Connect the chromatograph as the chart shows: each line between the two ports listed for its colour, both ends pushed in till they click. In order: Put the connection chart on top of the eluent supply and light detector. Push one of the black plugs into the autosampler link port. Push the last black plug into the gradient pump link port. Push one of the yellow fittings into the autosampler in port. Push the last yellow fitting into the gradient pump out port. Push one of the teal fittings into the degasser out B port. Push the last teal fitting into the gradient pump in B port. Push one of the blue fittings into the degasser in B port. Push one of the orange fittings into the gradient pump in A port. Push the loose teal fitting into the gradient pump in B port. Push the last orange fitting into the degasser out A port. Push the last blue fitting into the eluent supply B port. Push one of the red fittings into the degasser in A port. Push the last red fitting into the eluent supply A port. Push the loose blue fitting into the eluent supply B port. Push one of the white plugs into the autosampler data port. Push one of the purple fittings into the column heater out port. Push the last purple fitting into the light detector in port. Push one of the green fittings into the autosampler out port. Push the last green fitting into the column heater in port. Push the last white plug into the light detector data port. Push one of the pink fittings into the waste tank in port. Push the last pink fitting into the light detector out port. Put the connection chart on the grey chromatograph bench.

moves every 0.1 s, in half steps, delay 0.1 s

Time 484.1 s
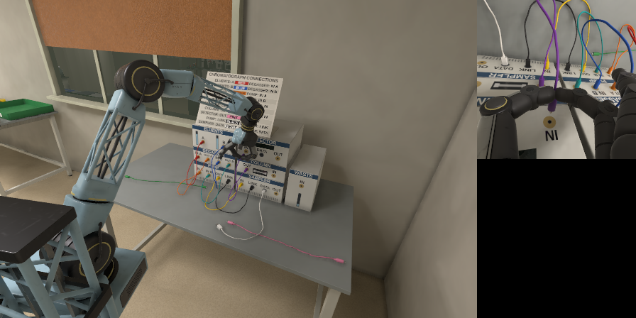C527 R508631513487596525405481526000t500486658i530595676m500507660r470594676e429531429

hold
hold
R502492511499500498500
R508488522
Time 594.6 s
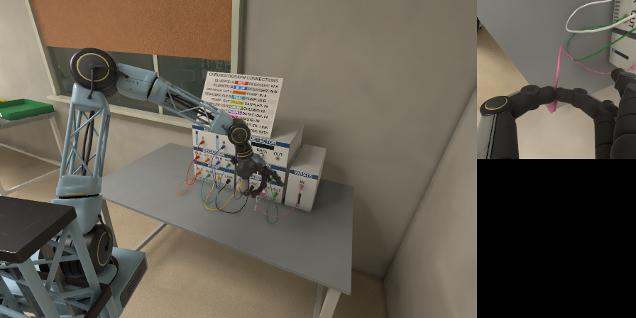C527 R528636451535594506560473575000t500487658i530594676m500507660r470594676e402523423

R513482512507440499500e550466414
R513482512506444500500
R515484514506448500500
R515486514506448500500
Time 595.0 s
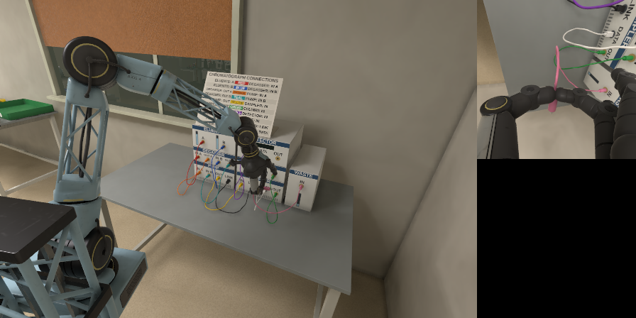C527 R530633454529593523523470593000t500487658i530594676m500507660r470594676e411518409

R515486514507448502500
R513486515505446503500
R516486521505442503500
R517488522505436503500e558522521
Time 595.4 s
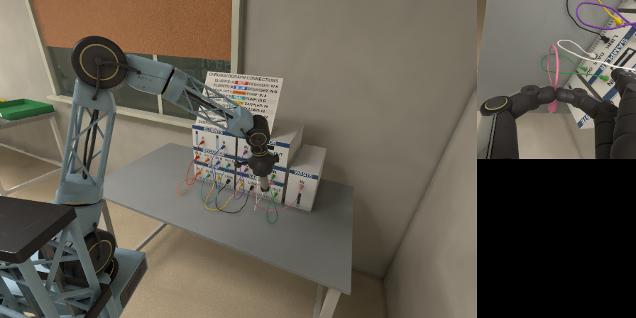C527 R533629457517592535486467593000t500487658i530594676m500507660r470594676e421519406

R518490527504432505500
R518492532505428506500
R520492535505428506500e581544544
R522496537504430507500e577556560
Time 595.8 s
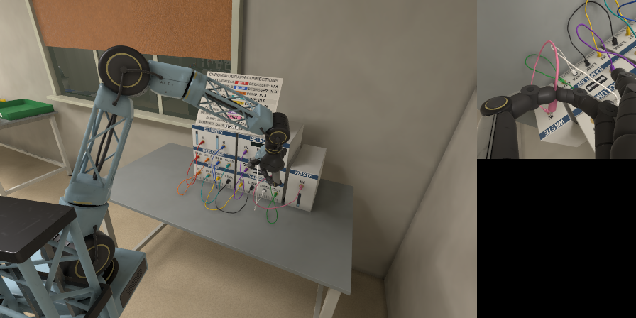C527 R536626463495591540443464574000t500487658i530594676m500507660r470594676e436526413

R518500542502432506500e571568578
R518504545502434506500e567578585
R517508559502446506500e561580582
R520516578500460506500e555580572
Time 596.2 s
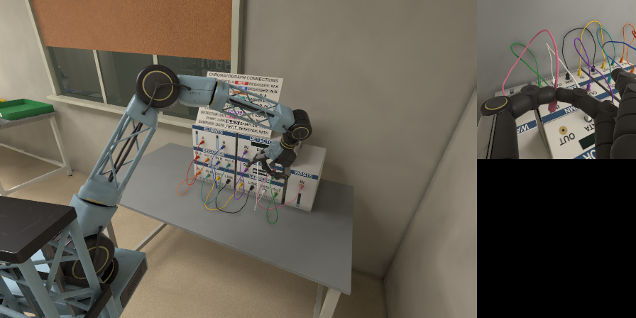C527 R540626472473590534416461537000t500487658i530594676m500507660r470594676e449541429

R523520587500476503500e547576563
R521520585500490503500e538566552
R518518575e527552537
R515514559e521538524
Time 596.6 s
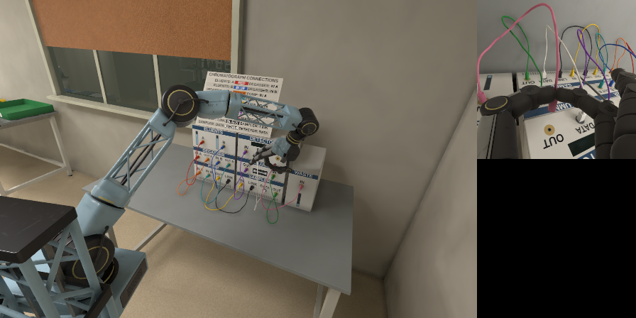C527 R544629489466590528412459524000t500487658i530594676m500507660r470594676e458554440

R509510537
R502504517
hold
hold
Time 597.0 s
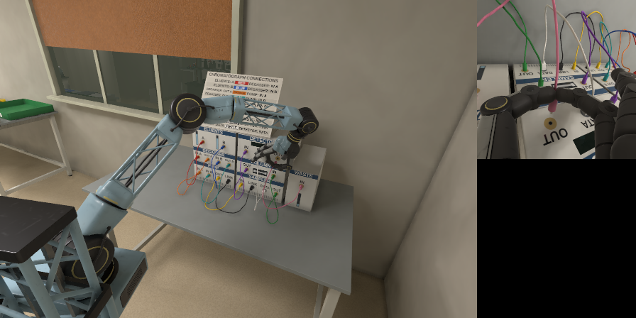C527 R546631496466590529412459525000t500487658i530594676m500507660r470594676e459558442

R506496513502500499500e504514510
R512492526e510524515
R511496528e510524515
R506500519e506518513
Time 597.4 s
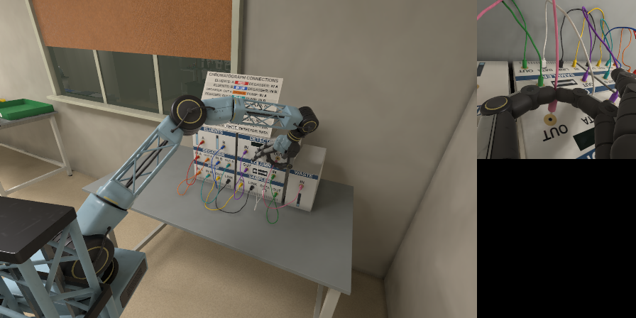C527 R547630500467590529412460524000t500487658i530594676m500507660r470594676e461561444

R502502514e504514510
R502502511
R504498507m500475482
R502494506t500514491i500502499m500478485r500501500
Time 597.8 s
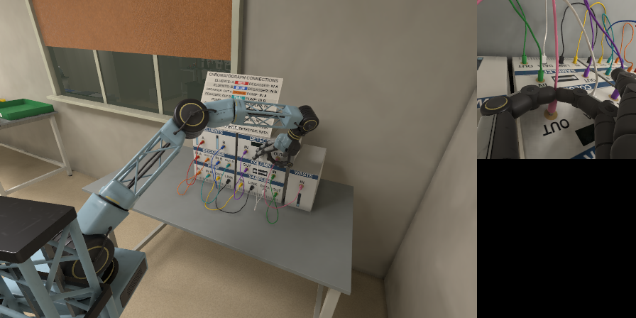C527 R548630502467590529412460524000t500487658i530594676m500507660r470594676e462563445

R504492507t500513492i500504498m500480487r500504499
R504494507i500505498r500505498
R502496506t500514491m500479486
Rm500478485
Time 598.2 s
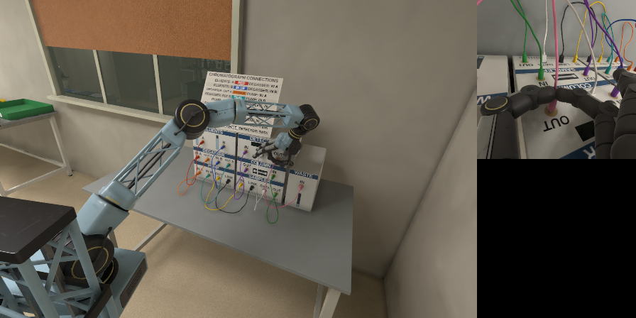C527 R549629502467590529412459525000t500487659i530599674m500507661r470599675e462564445

Rt500515490
Rm500477484
Rt500516489i500499500m500476483r500499500
R501496504
R500496503t500517489i500498501m500475482r500498501
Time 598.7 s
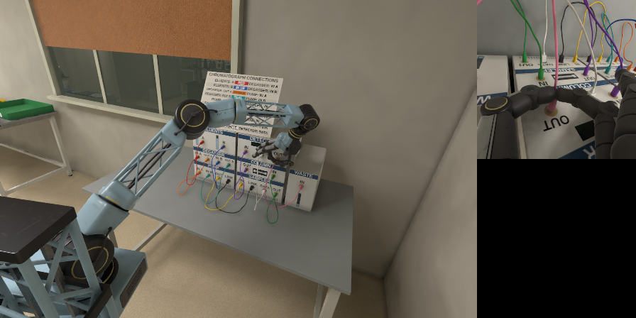C527 R549629502467590529412459525000t500487659i530598674m500507661r470599674e462564445

R502496506
R504496510t500518488i500497501m500474481r500497501e505514509
R506496513e505516512
R505498514
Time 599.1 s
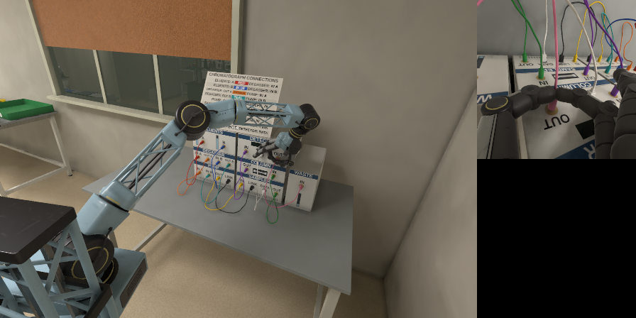C527 R549628503467590529412459525000t500487659i530595676m500507661r470596676e463565446

R505498512
R503498513e504514507
Re502512509
R502498514
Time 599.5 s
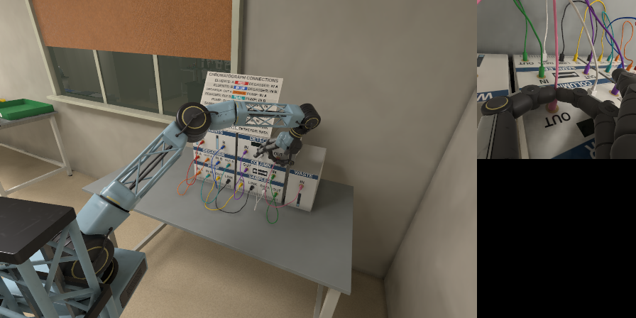C527 R550628503467590529412459525000t500487659i530595676m500507661r470595676e463567447

hold
hold
R501500507t500514490i500502499m500477484r500502499
R500500503t500500495i500514493m500496493r500514493
R500500503t500483499i500519489m500519498r500519490
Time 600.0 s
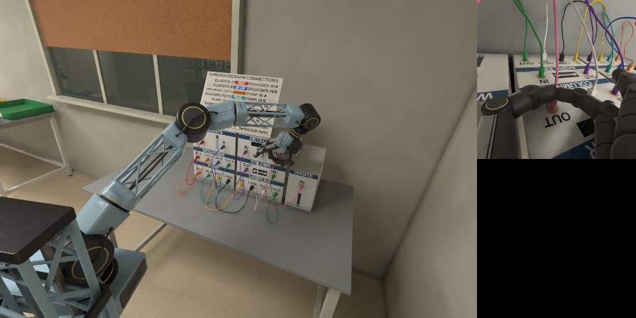C527 R549628503467590529412459525000t500487659i530596675m500507661r470597675e463566447

Rt500480499i500522486m500523499r500522486
Rt500476501i500518487m500527502r500517488
R502500499m500515502r500511491
R502494490t500493501m500507501
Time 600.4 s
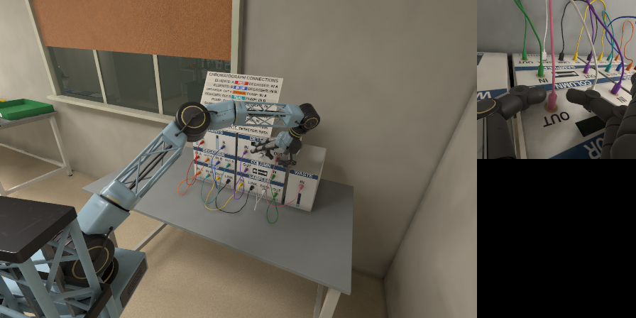C527 R549628504467590529412460524042t500466658i530622659m500531659r470621660e463566448

R501484486
R501476477t500501500
R496472471
R486472459497508500500
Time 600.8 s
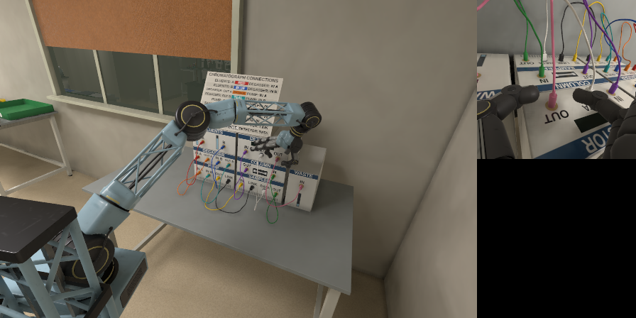C527 R550625500467590529412460524049t500463658i530625657m500535660r470625657e462563445

R468472451493520498500e439446497
R447470445489532496500e408432501
R430468444483542496500
R421470455482548497500e387416477
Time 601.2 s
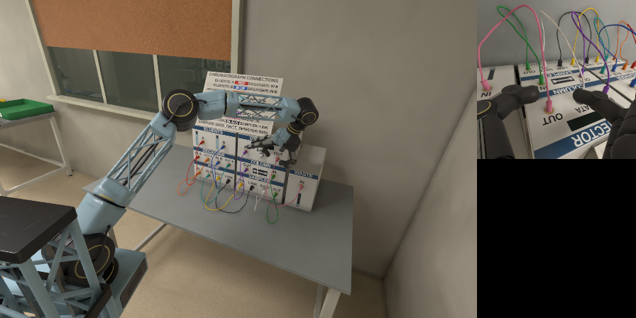C527 R542619490473592530417462541049t500463658i530625657m500535660r470625657e444549444

R419474468480550499500e397414455
R418478482479552503500e409420442
R416482492478554506500e422430438
R415486500477556507500e428446449
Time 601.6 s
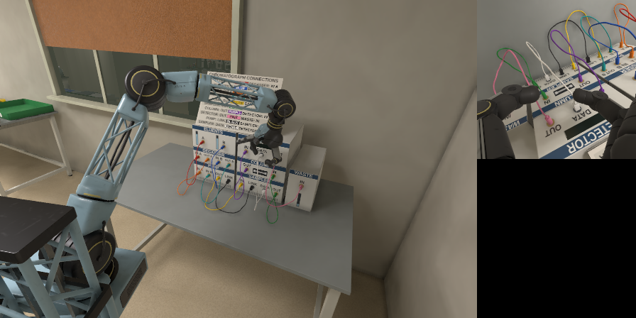C527 R525614483483595526440469574049t500463658i530625657m500535660r470625657e424532433

R413490504478558508500e427466471
R413494513481558511500e428482491
R411496517482558513500e433490500
R409502521483560517500e438492502
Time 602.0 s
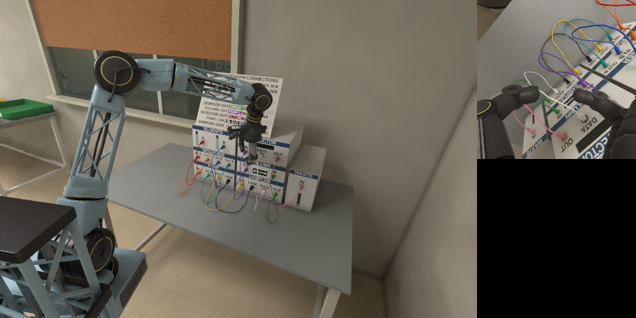C527 R507613484486597519479478595049t500463658i530625657m500535660r470625657e409527428

R406508526486560518500e442494500
R409514529489554518500e448496501
R416520528492546515500e453500501
R432528525495534512500e464502502
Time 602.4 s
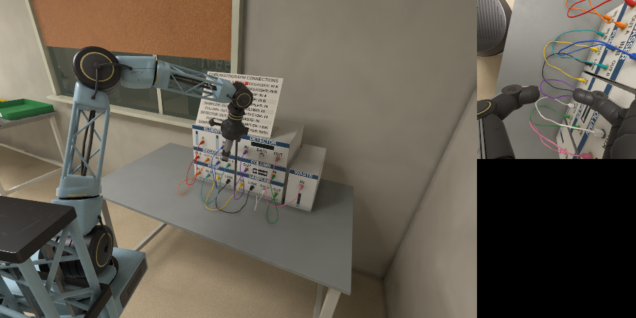C527 R487615490482597517522487597049t500463658i530625657m500535660r470625657e397526428

R452534518498522510500e477504507
R475528511500512506500
R490514504
hold
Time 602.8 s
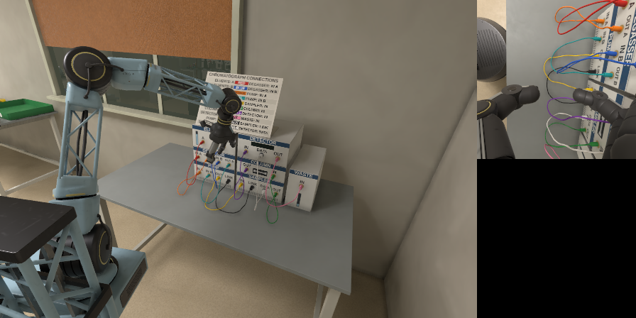C527 R478621493480596518537491592049t500463658i530625657m500535660r470625657e393526429

hold
hold
hold
R500494500
R500486500e501488502
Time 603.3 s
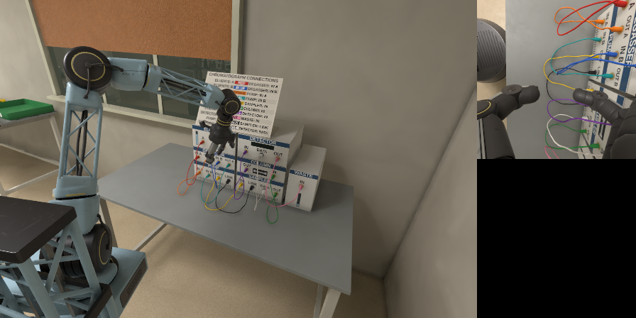C527 R478621493479596518537491592049t500463658i530625657m500535660r470625657e393526429

R500480500e501478502
R500474500e501470502
R500470500e501468502
R500460500e500462500
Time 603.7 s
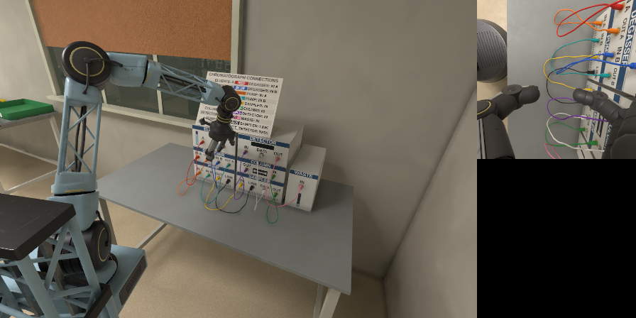C527 R478616493479596518537491592049t500463658i530625657m500535660r470625657e393520429

R500456500e502458499
R500450500e500456497
R500450500e500456497
R500452500e502456499
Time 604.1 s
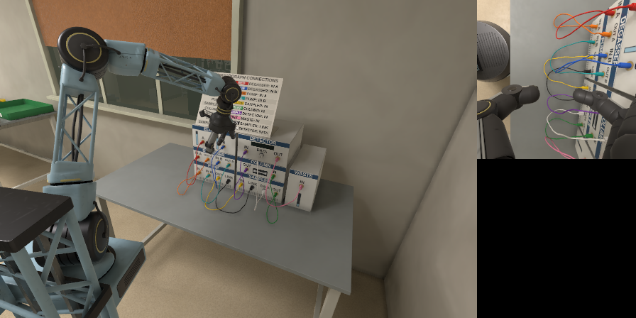C527 R478606493479596518537491592049t500463658i530625657m500535660r470625657e393511428

R500456500e500456500
R500458500e501458502
R500458500e501458502
R500458500e501458502
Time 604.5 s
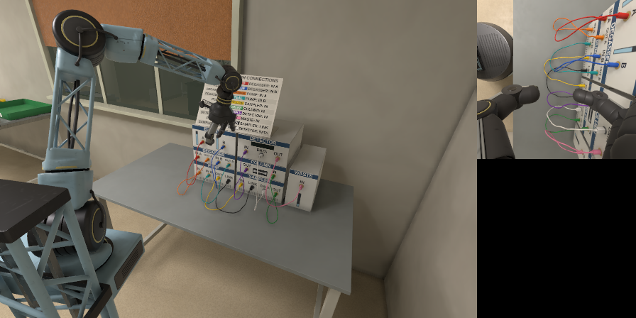C527 R478597493479596518537491592049t500463658i530625657m500535660r470625657e394502428

R502456499e500458500
R500458500e500458500
R500458500e500458500
R500458500e501458502
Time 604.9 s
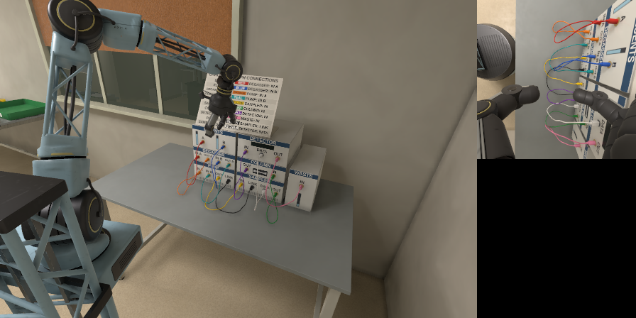C527 R478588493479596518537491592049t500463658i530625657m500535660r470625657e393493428

R500456500e500458500
R500458500e500458500
R500458500e500458500
R500460500e501458502
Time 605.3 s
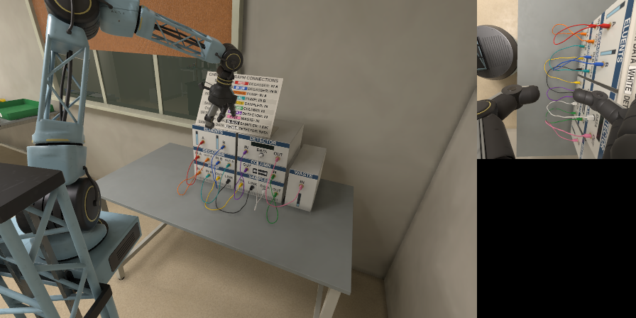C527 R478579493479596518537491592049t500463658i530625657m500535660r470625657e393484428

R500456500e500456500
R500456500e500456500
R500454500e502456499
R500456500e500458500
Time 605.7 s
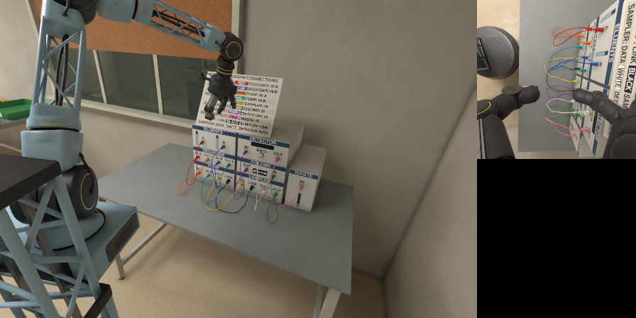C527 R478569494479596518537491592049t500463658i530625657m500535660r470625657e394475428

R500458500e500458500
R500460500e501458502
R500458500e500456500
R502458499e500456500
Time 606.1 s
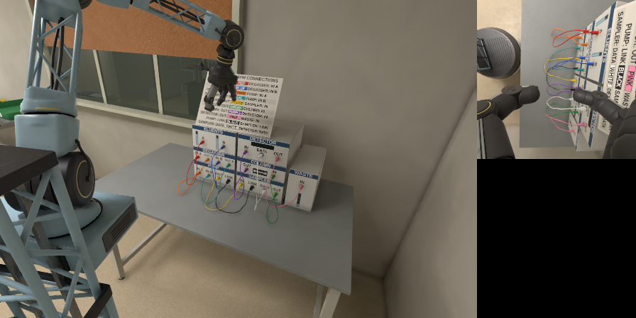C527 R478561494479596518537491592049t500463658i530625657m500535660r470625657e394466428

R499456498e500456500
R500454500e500456500
R500454500e500456500
R500456500e500458500
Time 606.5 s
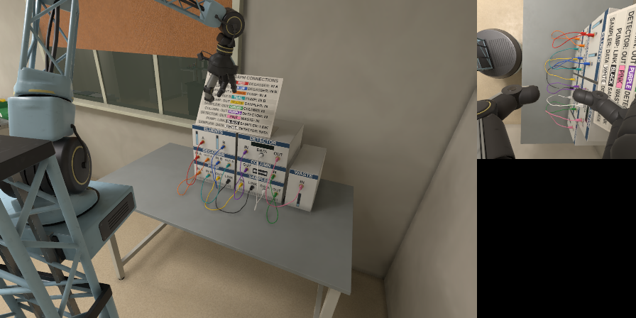C527 R478551494479596518537491592049t500463658i530625657m500535660r470625657e394456428

R500458500e500458500
R500458500e500458500
R500460500e501458502
R500458500e500458500
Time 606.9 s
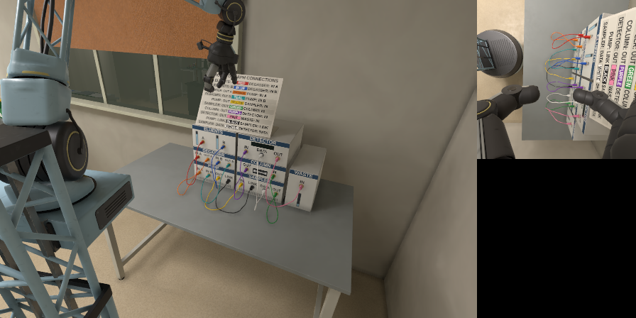C527 R478542494479596518537491592049t500463658i530625657m500535660r470625657e394447428

R500458500e500458500
R500456500e500458500
R500458500e500458500
R500458500e500458500
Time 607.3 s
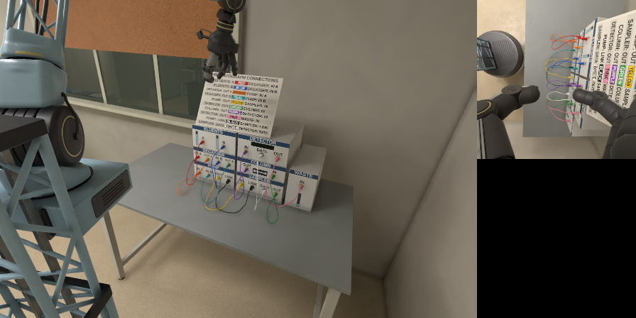C527 R478533494479596518537491592049t500463658i530625657m500535660r470625657e394438428

R502458499e500458500
R502460499e501458502
R500466500e501460504
R498474501e500466506
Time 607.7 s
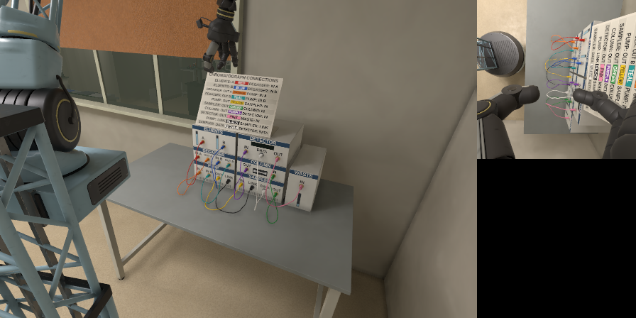C527 R479525493479596518537491592049t500463658i530625657m500535660r470625657e394430429

R500482500e500476503
R499488498e500486500
hold
hold
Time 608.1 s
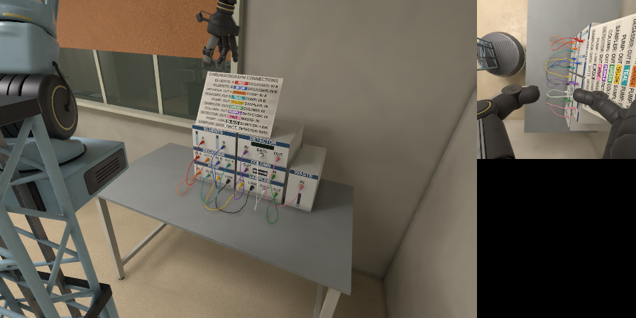C527 R478521493479596518537491592049t500463658i530625657m500535660r470625657e394426429

hold
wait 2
Rt500499502i500499501m500501502r500499501
Rt500492510i500492507m500512511r500491507
Rt500469520i500480515m500532518r500480515
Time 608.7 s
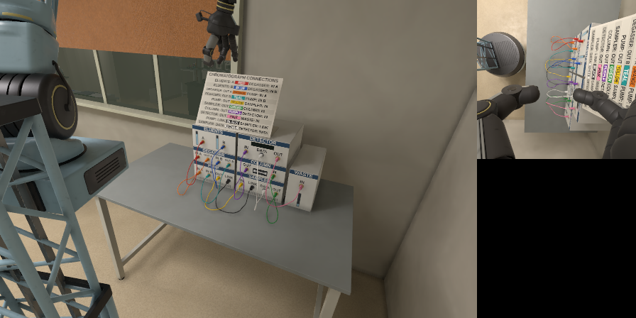C527 R478521493479596518537491592051t500462659i530624657m500536662r470624657e394426429

Rt500454517i500475517m500546515r500474517
Rt500455507i500478513m500539506r500475514
Rt500474499i500483508m500522500
Rt500488497m500508499
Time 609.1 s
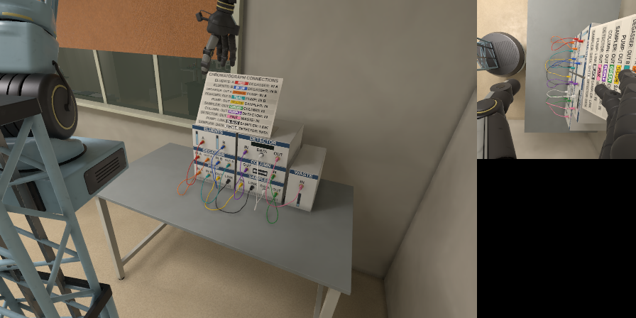C527 R478521493479596518537491592149t500414678i530598676m500586679r470596676e394426429

Rr500497501
hold
R505500509t500502500i500496500m500497500r500496500
R514500528t500506500i500493500m500494500r500493500
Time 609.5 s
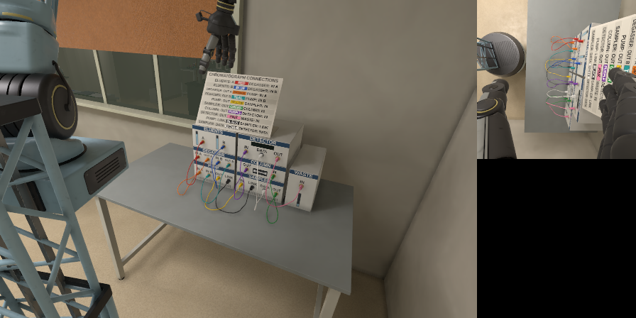C527 R478521494479596518537491592153t500408676i530591678m500590678r470590678e394426429

R525500553t500509500i500491500m500491500r500491500
R535502576t500510500i500491500m500491500r500491500e528542566
R542504593t500509500i500490500m500490500r500490500e537556579
R547504608t500508500i500490500m500490500r500490500e550564581
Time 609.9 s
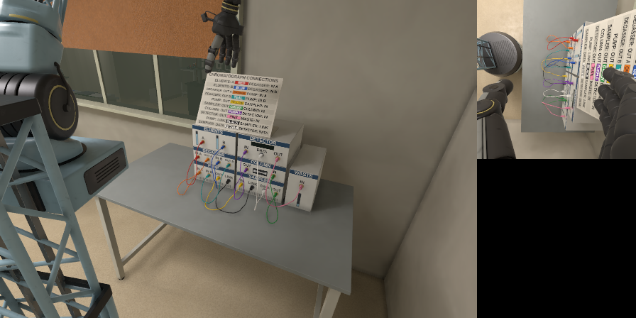C527 R484521506479596517537491593137t500419676i530578679m500578679r470579678e400435442

R551504615t500507499i500490499m500490499r500490499e560570578
R555504617t500506499i500489499m500490499r500489499e569576573
R553504615t500507500i500489500m500490500r500489500e575578564
R550502608t500507500i500489500m500490500r500489500e579576553
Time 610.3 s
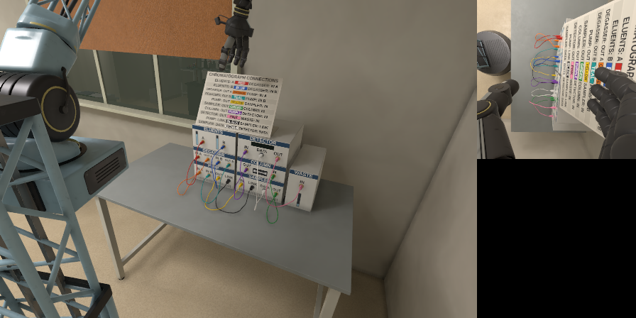C527 R495522530479596516537492593115t500427676i530565678m500565678r470565678e414451458

R546502598503502500500t500509500i500489500m500489500r500489500e581574544
R540506585t500509500i500489500m500489500r500489500
R534510579t500510500i500489500m500489500r500489500
R532512573t500510500i500489500m500489500r500489500
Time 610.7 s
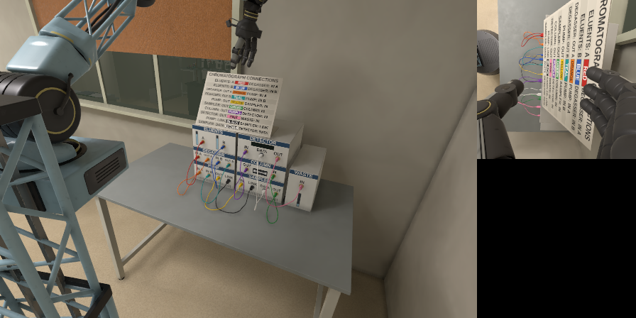C527 R504523550479597516537493592093t500436676i530552678m500552678r470552678e431467466

R530516564t500510500i500489500m500489500r500489500
R528522556t500510499i500488500m500488500r500488500
R522522547t500510500i500495500m500495500r500495500
R516518536t500510500i500495500m500495500r500496500
